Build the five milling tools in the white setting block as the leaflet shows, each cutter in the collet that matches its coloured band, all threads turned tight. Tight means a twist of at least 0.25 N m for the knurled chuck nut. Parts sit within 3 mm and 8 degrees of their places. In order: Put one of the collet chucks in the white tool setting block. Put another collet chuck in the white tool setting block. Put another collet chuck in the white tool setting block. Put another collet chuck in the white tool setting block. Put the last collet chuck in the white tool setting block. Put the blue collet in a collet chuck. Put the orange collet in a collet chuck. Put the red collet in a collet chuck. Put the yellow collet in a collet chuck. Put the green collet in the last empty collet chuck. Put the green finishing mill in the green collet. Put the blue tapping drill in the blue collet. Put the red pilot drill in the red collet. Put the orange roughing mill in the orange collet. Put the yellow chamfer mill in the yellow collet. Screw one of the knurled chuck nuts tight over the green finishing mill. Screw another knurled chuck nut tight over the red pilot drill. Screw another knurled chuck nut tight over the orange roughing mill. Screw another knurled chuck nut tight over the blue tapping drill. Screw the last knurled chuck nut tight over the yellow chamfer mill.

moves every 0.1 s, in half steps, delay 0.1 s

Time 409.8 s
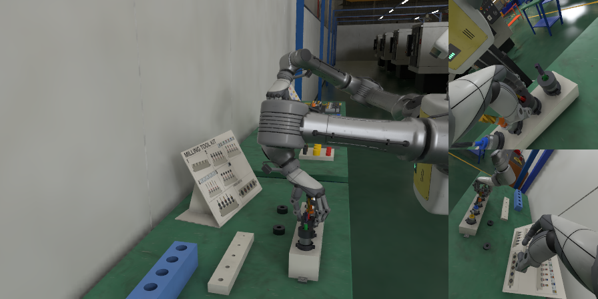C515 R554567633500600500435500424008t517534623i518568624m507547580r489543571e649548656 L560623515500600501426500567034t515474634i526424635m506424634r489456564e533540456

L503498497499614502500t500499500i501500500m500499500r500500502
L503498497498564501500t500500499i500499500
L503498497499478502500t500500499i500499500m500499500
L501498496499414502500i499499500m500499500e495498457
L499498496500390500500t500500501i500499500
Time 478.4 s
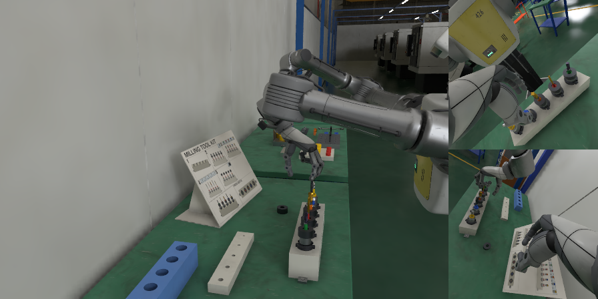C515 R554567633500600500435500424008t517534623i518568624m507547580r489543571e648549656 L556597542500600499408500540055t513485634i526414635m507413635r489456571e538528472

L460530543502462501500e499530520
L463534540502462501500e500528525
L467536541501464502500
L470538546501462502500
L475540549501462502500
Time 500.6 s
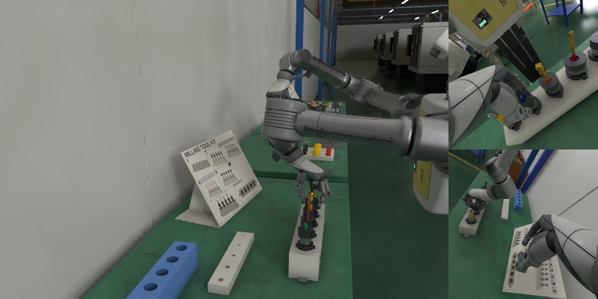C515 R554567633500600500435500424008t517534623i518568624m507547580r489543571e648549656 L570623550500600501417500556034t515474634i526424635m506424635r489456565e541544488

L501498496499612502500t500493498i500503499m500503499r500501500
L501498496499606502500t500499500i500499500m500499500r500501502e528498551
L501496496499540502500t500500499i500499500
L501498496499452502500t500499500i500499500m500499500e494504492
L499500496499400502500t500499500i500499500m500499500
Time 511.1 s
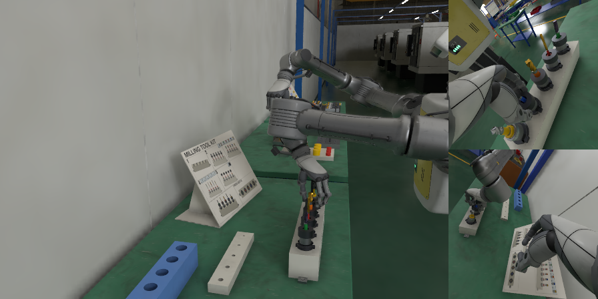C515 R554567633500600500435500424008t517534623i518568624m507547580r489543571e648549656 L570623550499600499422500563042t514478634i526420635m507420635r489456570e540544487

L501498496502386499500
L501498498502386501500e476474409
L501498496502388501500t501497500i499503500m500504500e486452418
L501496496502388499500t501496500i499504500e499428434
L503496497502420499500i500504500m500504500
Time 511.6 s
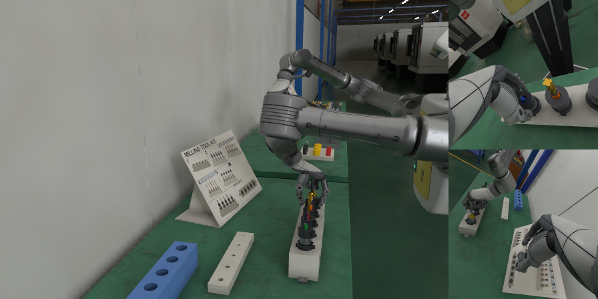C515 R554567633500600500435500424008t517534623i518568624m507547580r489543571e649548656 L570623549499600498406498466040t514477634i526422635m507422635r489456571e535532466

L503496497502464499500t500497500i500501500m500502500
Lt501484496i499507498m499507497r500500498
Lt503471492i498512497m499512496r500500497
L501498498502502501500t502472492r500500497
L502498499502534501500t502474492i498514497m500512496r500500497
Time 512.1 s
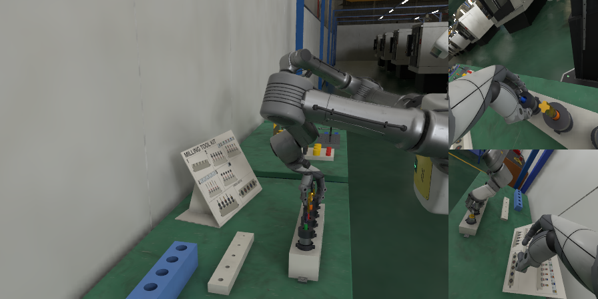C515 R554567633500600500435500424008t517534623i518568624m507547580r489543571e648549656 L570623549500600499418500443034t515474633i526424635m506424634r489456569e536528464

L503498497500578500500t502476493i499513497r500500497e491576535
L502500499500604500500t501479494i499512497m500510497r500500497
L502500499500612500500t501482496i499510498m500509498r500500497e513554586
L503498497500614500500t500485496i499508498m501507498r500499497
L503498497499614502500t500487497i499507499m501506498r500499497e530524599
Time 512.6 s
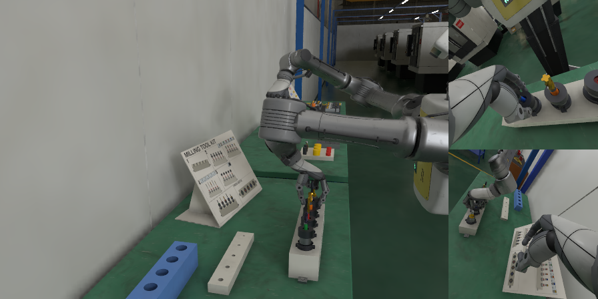C515 R554567633500600500435500424008t517534623i518568624m507547580r489543571e649548656 L570623549500600501401500515034t515473634i526423635m506424635r489456564e537543478

L503498497498616501500t500489498r500499497
L503498497498614501500t500490498i499506499m501505499e538506586
L500500494500456500500t500496499i500504499m500501500r499500500e489498472
Lt500499500i500501500m499498501r500500502
Lt500500499i500499500
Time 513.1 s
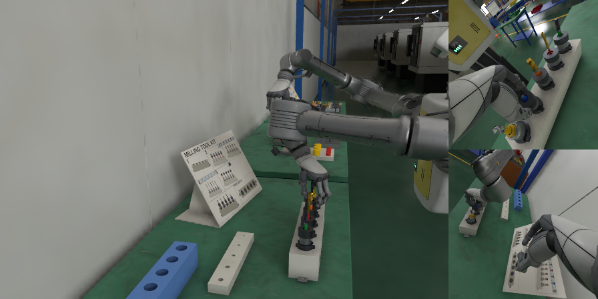C515 R554567634500600500435499424008t517534623i518568624m507547580r489543571e648549656 L570623550500600501413499549035t514475634i526423635m506425635r489455561e539544483

Lm500498500
Lt500499500i500498500
L505498503t500501501i500503500m501500500r500501508
L505496503i500505500m501500500
L504496501499502502500
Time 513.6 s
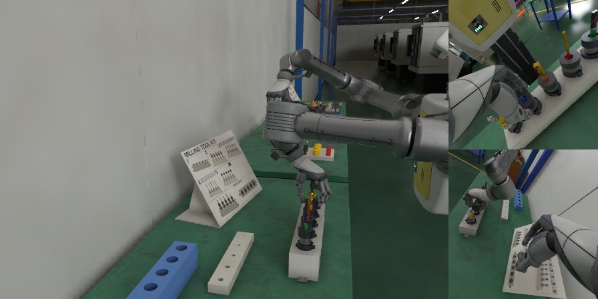C515 R554567633500600500435500424008t517534623i518568624m507547580r489543571e649549656 L570623550500600501411500546039t514477634i526422635m506422635r489456567e539544484

L502496499t501490498i499503499m500504499r500500501
L501498498500506500500t501483496i499506498m500508498r500500497
L501500498500512500500t501483496i499507498
L503500497500520500500t501483496i499510498m500508498r500500497
L503498497500528500500t501480495i499512497m500509497r500500497
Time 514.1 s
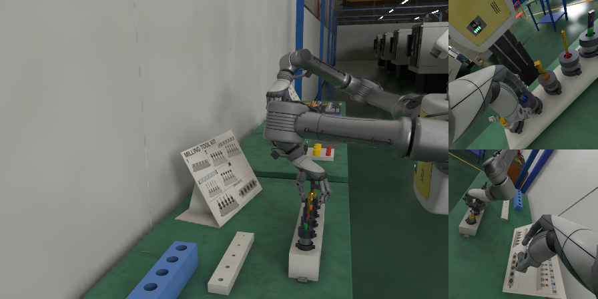C515 R554567633500600500435500424008t517534623i518568624m507547580r489543571e648549656 L570623550500600500414500552034t515474634i526423635m507425635r489456568e540545486

L501498496500532500500t502476494i498514497m500511497r500500497
L501500498500534500500t502475493i498514497r500500497e513500528
L501500498500530500500t502472491i498516496m500512496r500499497
L501498496t502469489i499519495m500513495r500499497
L501498496499506502500t502468488i499521494m500514494r500499497
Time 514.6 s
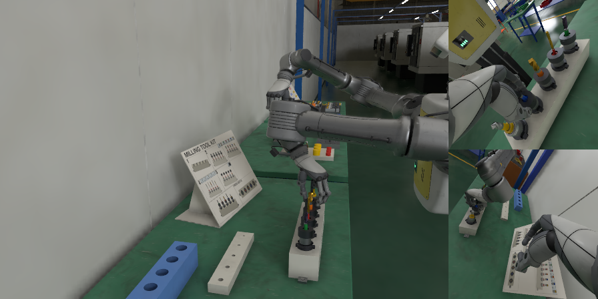C515 R554567633500600500435500424008t517534623i518568624m507547580r489543571e648548656 L571623550501600500431500572032t515473634i525423635m506426635r489456563e542545491

Lt502468488r500499498
Lt502468489
Lt502468489r500499499
Lt502468489
Lt501482495i499511497m500508497
Lt500498500i500501500m500501500
Lt500501500i500499500m500499500r500501501
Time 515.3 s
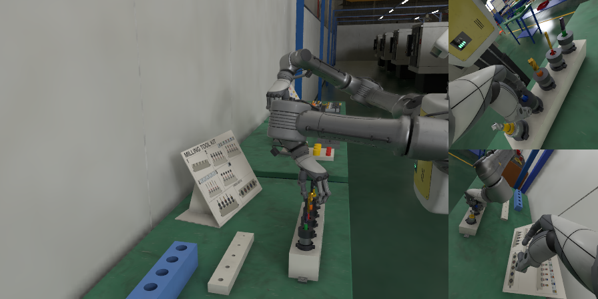C515 R554567633500600500435500424008t517534623i518568624m507547580r489543571e648548656 L571623550500600500431500572033t515473634i525422635m506426634r489454560e542545491

hold
Lt500500499i500499500m500499500
Lm500499500
Lt499503500i500496500m500496500
Lt499506500i500495500m501494500r500501504
Li500497500m501494500r500501506
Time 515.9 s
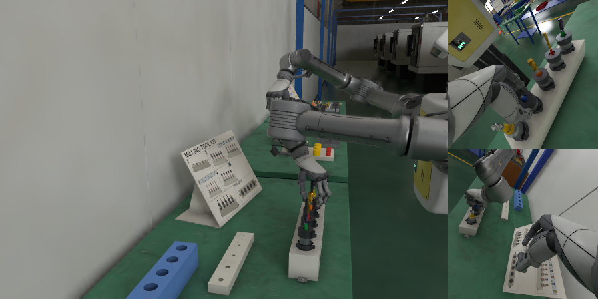C515 R554567633500600500435500424008t517534623i518568624m507547580r489543571e648548656 L570623550500600500432500573042t514478634i525417636m506421635r489455562e542545491

Lt500503501i501500500m501498501r500502507
Li500502500r500501506
Lt500499500i500502500m500501500
hold
Li500501500r500500501
hold
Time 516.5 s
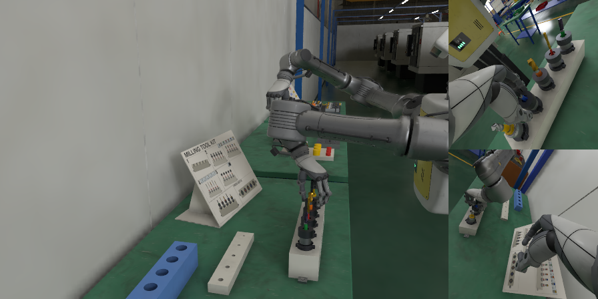C515 R554567633500600500435500424008t517534623i518568624m507547580r489543571e648548656 L570623550500600500432500573045t514480634i525418636m507419635r489457571e542545491

L501488496
L501468496
L501446496
L502432499
L502426499e505460497
L501426498e507456498
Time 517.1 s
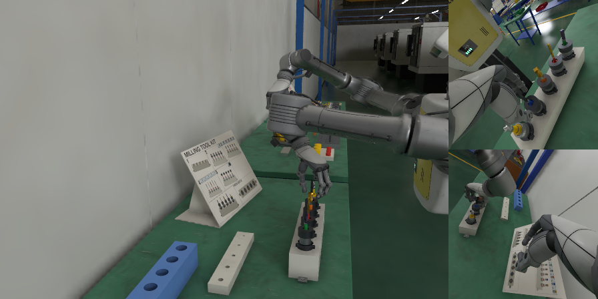C515 R554567633500600500435500424008t517534623i518568624m507547580r489543571e648548656 L570611550500600500432500573045t514480634i526419636m507419635r489457571e542537490

L500432494500494500500e504458491
L495440488500480500500e497468479
L488452482500468500500e492474467
L479462476501464498500e489478456
L475468471501462498500
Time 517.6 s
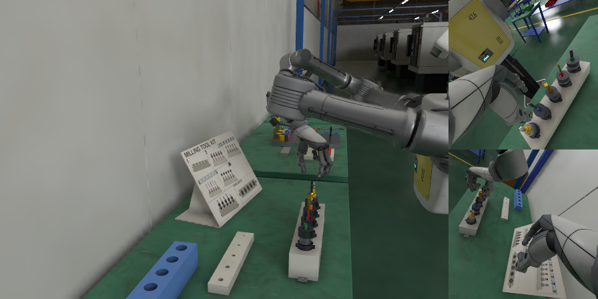C515 R554567633500600500435500424008t517534623i518568624m507547580r489543571e648549656 L568596548499600500421499561045t514480634i526419636m507419635r489457571e541527481

L474470466500460500500
L472474466500460500500
L470476465500462500500e490486444
L470478465500462500500e494482445
L470480465500462500500e494486443
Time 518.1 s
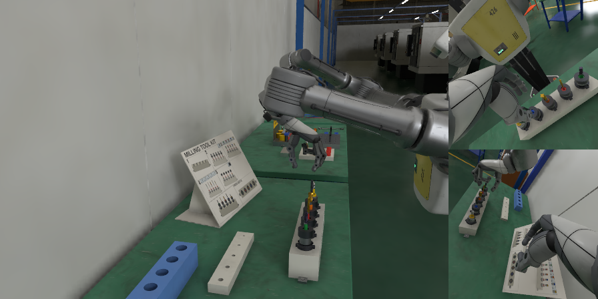C515 R554567633500600500435500424008t517534623i518568624m507547580r489543571e649548656 L560589540499600500404499529045t514480634i526419636m507419635r489457571e538522465

L470482463500462500500e497488441
L471482461501462498500
L468480463500462500500
L468482463500462500500
L470482463500462500500e506486444
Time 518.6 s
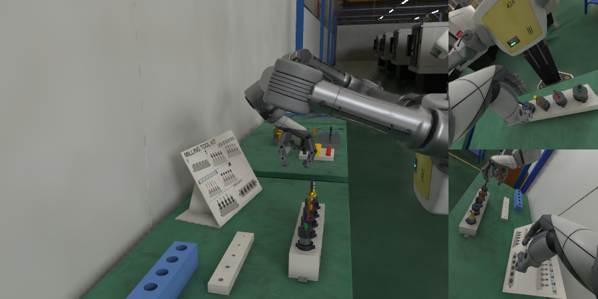C515 R554567633500600500435500424008t517534623i518568624m507547580r489543571e649549656 L552584531499600500400499494045t514480634i526419636m507419635r489457571e538519447

L470482463500462500500e508486444
L468482463500462500500e510488445
L468484463500462500500e512490445
L468484463500462500500e514488448
L470482463500462500500
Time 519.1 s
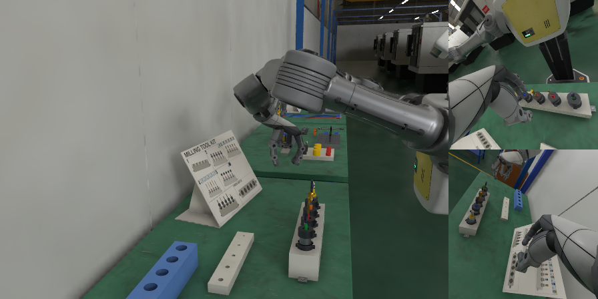C515 R554567633500600500435500424008t517534623i518568624m507547580r489543571e649548656 L543580522500600500409500459045t514480634i526419636m507419635r489457571e541514432

L470482465500462500500
L468482465500462500500
L468482463500460500500
L468482463499460502500e524484455
L470484463501462502500e525482459
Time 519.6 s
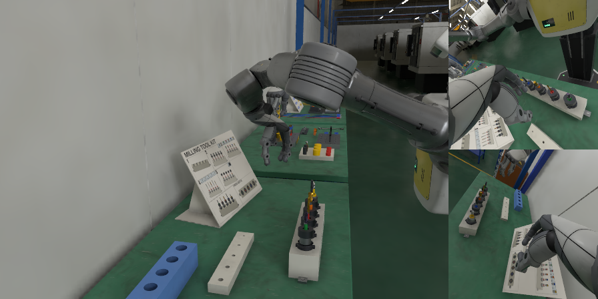C515 R554567633500600500435500424008t517534623i518568624m507547580r489543571e649548656 L534576513500600500429500430045t514480634i526419636m507419635r489457571e547511418

L470482463502462501500
L470482463500462500500
L468482463500462500500
L468482463500462500500
L468484463500462500500e526486470
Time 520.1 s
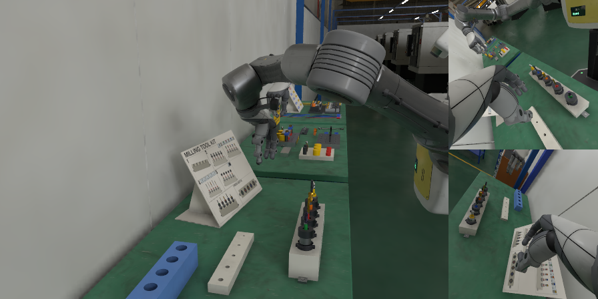C515 R554567633500600500435500424008t517534623i518568624m507547580r489543571e649548656 L525571504500600500458500409045t514480634i526419636m507419635r489457571e554508406

L470482463499462502500
L470482463499462502500
L470482463500462500500
L468484463500462500500
L468484465499462502500
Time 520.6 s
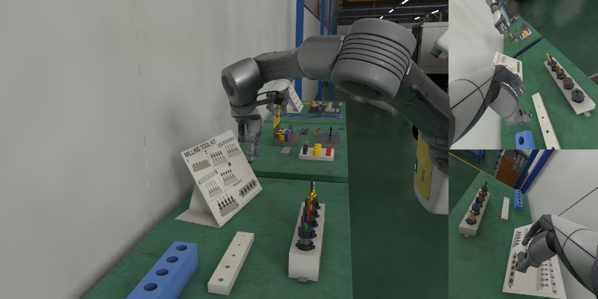C515 R554567633500600500435500424008t517534623i518568624m507547580r489543571e649549656 L516567495500600500492500400045t514480634i526419636m507419635r489457571e561505398

L468486463499460502500e525484484
L470486463499460502500
L470488463499462502500
L468492463500462500500
L468498463500462500500
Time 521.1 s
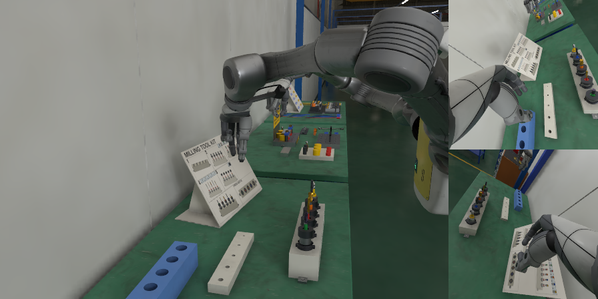C515 R554567633500600500435500424008t517534623i518568624m507547580r489543571e648549656 L508564486500600500528500404045t514480634i526419636m507419635r489457571e568502393

L473506468499466502500
L483516479499474502500e506492502
L493518488499482502500
hold
hold
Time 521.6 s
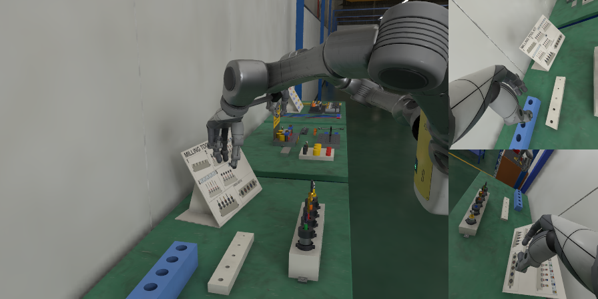C515 R554567633500600500435500424008t517534623i518568624m507547580r489543571e648549656 L502567480500600500550500414045t514480634i526419636m507419635r489457571e570501392

L502500499500500500500
hold
hold
R502490499 L502498499
R502482499
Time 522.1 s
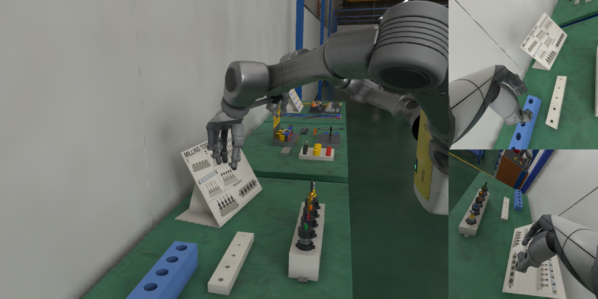C515 R554567633500600500435500424008t517534623i518568624m507547580r489543571e648548656 L502567480500600500551500414045t514480634i526419636m507419635r489457571e570501392

R503484497
hold
hold
hold
B500496498
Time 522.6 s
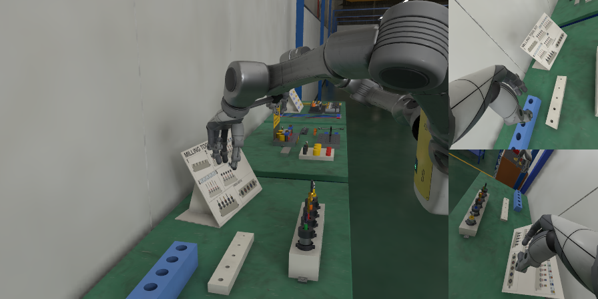C515 R554564633500600500435500424008t517534623i518568624m507547580r489543571e648548655 L502567480500600500550500414045t514480634i526419636m507419635r489457571e570501392

B500484493
B500469487
B500456482
B501450480
B501452480
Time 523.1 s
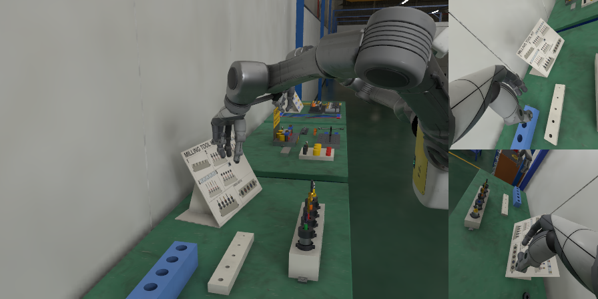C515 R566564654500600500432500427008t517534623i518568624m507547580r489543571e661548672 L506567505500600500546500411045t514480634i526419636m507419635r489457571e569500413

B500462484
B500477490
hold
hold
hold
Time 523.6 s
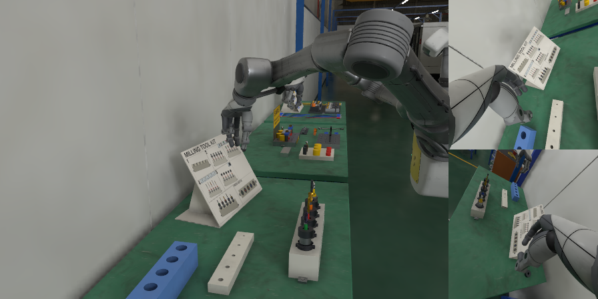C515 R574564667500600500429500429008t517534623i518568624m507547580r489543571e669548683 L510567520500600500543500410045t514480634i526419636m507419635r489457571e570501426

hold
hold
hold
R504498501
hold
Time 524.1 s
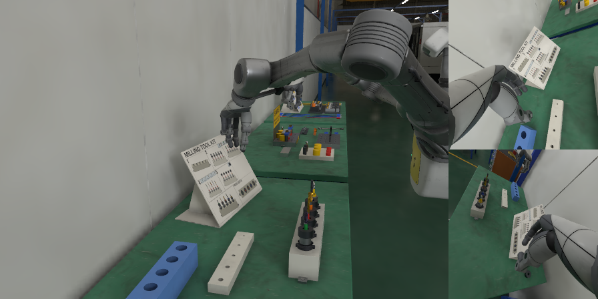C515 R574565669500600500429500429008t517534623i518568624m507547580r489543571e669548683 L510567521500600499543499410045t514480634i526419636m507419635r489457571e570500427

hold
hold
hold
Rt499497502i500504503m499500503
Rt497487509i500517510m499503520
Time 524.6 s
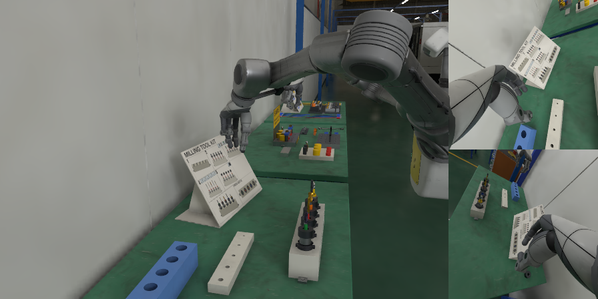C515 R573564668500600500429500429008t517533623i518569625m507547581r489543571e669548683 L510567520500600500543500410045t514480634i526419636m507419635r489457571e570501426

Rt494470512i502531512m498525544
Rt493462508i506536507m498549550
Rt495470502i506526501m500553534
Ri506513498m502542512
Rt499494498m502524501
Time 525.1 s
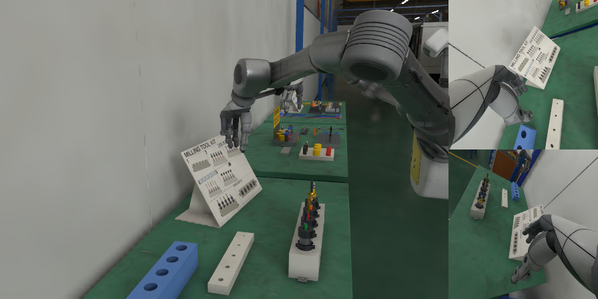C515 R573564668500600500429500429097t509492634i524612635m506601636r489543571e669548683 L510567520500600500543500410045t514480634i526419636m507419635r489457571e570501426

hold
hold
Re502482499
Re511460497
Re512450495
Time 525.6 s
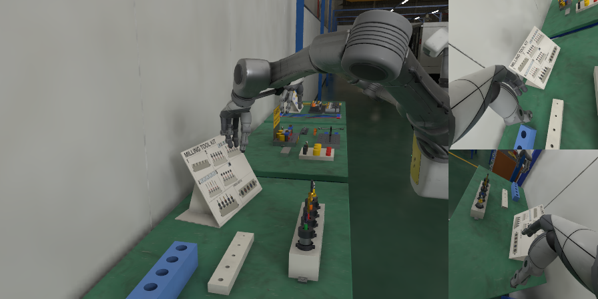C515 R573564668500600500429500429104t509490633i525607636m507613635r489543571e671544682 L509567520500600499543500410045t514480634i526419636m507419635r489457571e570500426

Re510456494
Re506458493
Re504458493
Re502462492
hold
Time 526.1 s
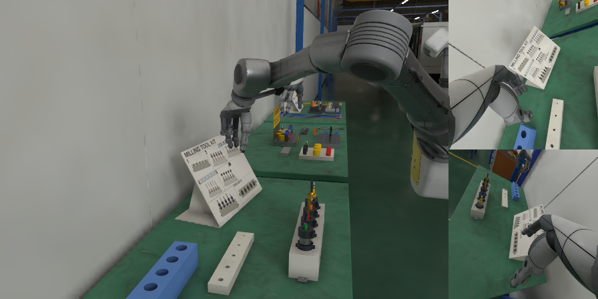C515 R573564668500600500429500429104t509490633i525607636m507613635r489543571e674532681 L510567520500600500543500410045t514480634i526419636m507419635r489457571e570500426

hold
hold
R493508502500504500500t500503501i500502499m500497500
R481522508500508500500t500506502i500504499m500498500
R467542514500514500500t500511502i500502499m500496500r500501498
R456558519500522500500t501504500i500503499m500498500r500500501e470518503
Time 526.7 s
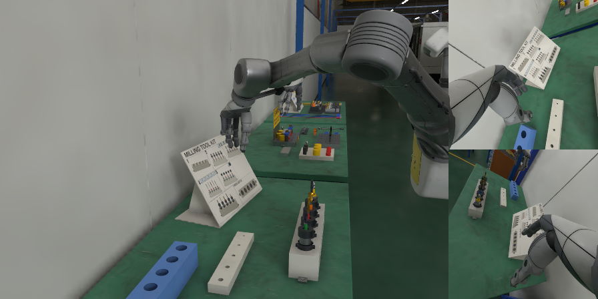C515 R571568669500600500427500432099t509494634i525608636m507611635r489543571e672533681 L510567520500600500543500410045t514480634i526419636m507419635r489457571e570501426

R446568523500526500500t500502499i500498499m500495500r500500501e467522502
R442574526501528502500t500500499i500496500m500495500e462530503
R439578528501528502500t501503500m500495500e458534502
R439578528502528501500t501504500i500496500m500495500
R439578528502528501500t501504500i500496500m500495500
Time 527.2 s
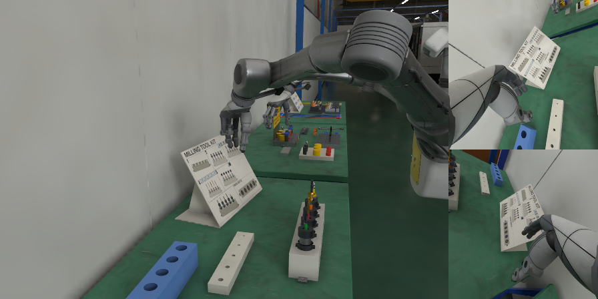C515 R556587677501600499413500451089t510500634i525605636m507604635r489543572e662540681 L510567520500600500543500410045t514480634i526419636m507419635r489457571e570500426

R439580528501530502500t501504500i500496500m500495500
R437580529501530502500t501504500i500496500m500495500
R439578530503530503500t501504500i500496500m500495500
R439580528504530501500t501504500i500496500m500495500
R439578528502528501500t501504500i500496500m500495500e433542480
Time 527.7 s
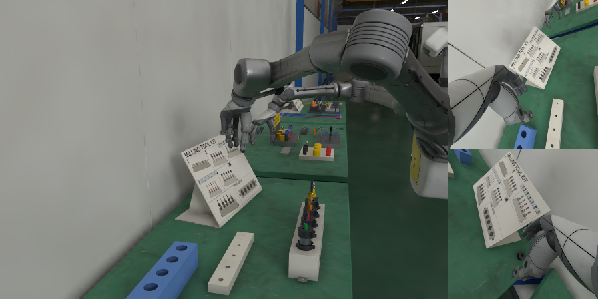C515 R539608685501600499403501476075t511506634i525598636m506596635r489543572e648551679 L509567520500600500543500410045t514480634i526419636m507419635r489457571e570500426

R437578527501528502500t501504500i500496500m500495500e432544474
R437578527503530503500t501504500i500496500m500495500e431550470
R442582526504530501500t501504500i500496500m500496500e425554464
R446582525502528501500t501504500i500496500m500496500e427556456
R453578523501526502500t501504500i500496500e432554453
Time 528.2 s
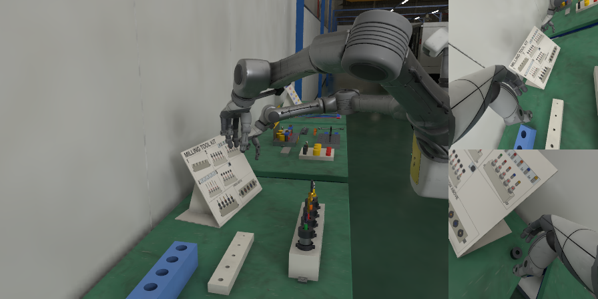C515 R523630692501600499400501502063t512512634i525592636m506589635r489543572e630564671 L509567520500600500543500410045t514480634i526419636m507419635r489457571e570501426

R462572517503524503500i500496500
R477554509504518501500i500499500m500499500
R491536504502510501500t500506500i500498500m500496500r500500498
R499518502t500500501m500499500r500500499
R502504499501502502500t500499500r499500500
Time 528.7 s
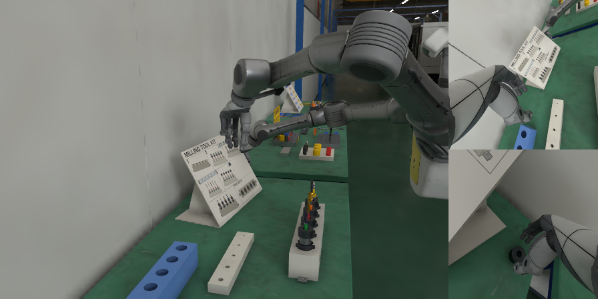C515 R515645696501600499401501517053t513517634i525588636m506585635r489543571e621572664 L509567520500600500543500410045t514480634i526419636m507419635r489457571e570501426

Rr500500501
hold
Rm500501500
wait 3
R504496499
R506496500
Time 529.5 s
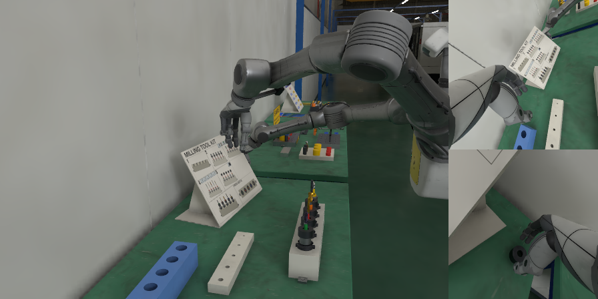C515 R515645696500600500402500518056t513515634i525587636m506587635r489543571e621572665 L509567520500600500543500410045t514480634i526419636m507419635r489457571e570501426

hold
hold
hold
R504510501
R507522504
R508526502
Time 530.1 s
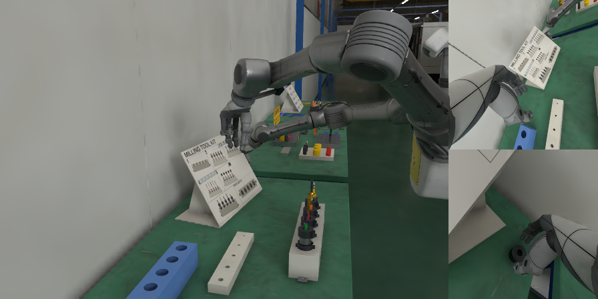C515 R516647697500600500402500517056t513515634i525587636m506587635r489543571e621574664 L510567520500600500543500410045t514480634i526419636m507419635r489457571e570501426

R504520499
R503512497
hold
hold
Rt500502500i500498500m500498500
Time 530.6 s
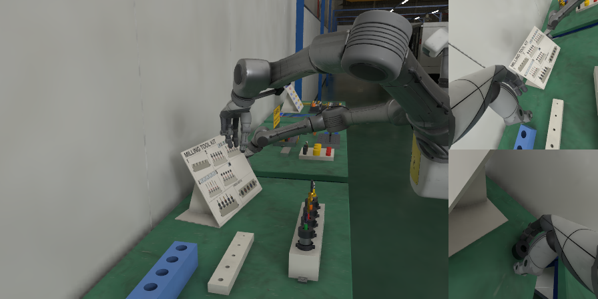C515 R516651697500600500402500518056t513515634i525587636m506587635r489543571e620576663 L509567520500600500543500410045t514480634i526419636m507419635r489457571e570501426

Rt501505500i500495500m500495500
Rt501508500i500492500m500491500
Rt502510500i500490500m500490500
Rt500503500i500496500m500499500
Rt500505499i500497499m500497499r500500499
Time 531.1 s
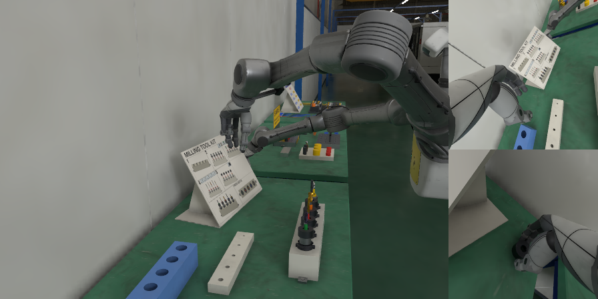C515 R516651697500600500402500518039t514523634i525578636m506578636r489543571e620576663 L509567520500600500543500410045t514480634i526419636m507419635r489457571e570501426

Rt501511498i500495499m500495498r500500497
Rt502521495i499489498m500489497
R502494499t501520495i499489498r500500497
R505482497500498500500t501520495i499489497m500490497r500500497
R508468494500494500500t501519495i499488497r500500497
R527454484500486500500t501519495r500500497
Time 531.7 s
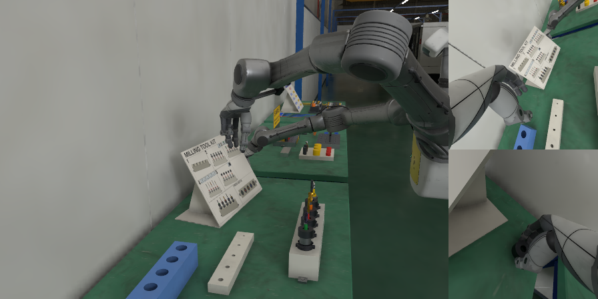C515 R516649697500600500401500517034t515526634i526576635m507576635r489544567e622574664 L509567520500600500543500410045t514480634i526419636m507419635r489457571e570501426

R549446471500474500500t501520495i499489498r500501497e555462543
R570446462500466500500t501520495r500501497e570458549
R580450455500462500500t501520495r500501497e577462545
R585456450498460499500t501520495e575468538
R586460448498460499500t501520495r500501498e571468531
